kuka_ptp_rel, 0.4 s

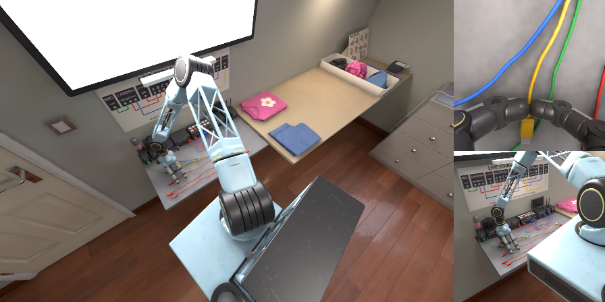R joints 27 66 34 106 -63 35 -127, 646 3 5, -9 1 -100, -99 7 9, 0, tips 0 -12 158, 30 117 163, 0 9 161, -30 116 163. Torso joints 632. Base. Camera -9 151 993, 41 -42 -81, -72 -69 0

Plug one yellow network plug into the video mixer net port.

PTP_REL {A1 2.66, A2 -2.61, A3 1.40, A4 1.67, A5 1.55, A6 1.18, A7 -2.43}
